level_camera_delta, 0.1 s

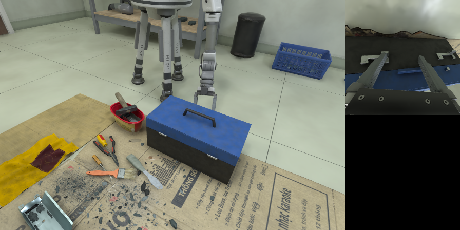R 179 576 747, -6 83 -56, 90 -20 -40, 80. Camera 696, 3 61 79, 100 -4 0

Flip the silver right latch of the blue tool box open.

R502496502500500499500
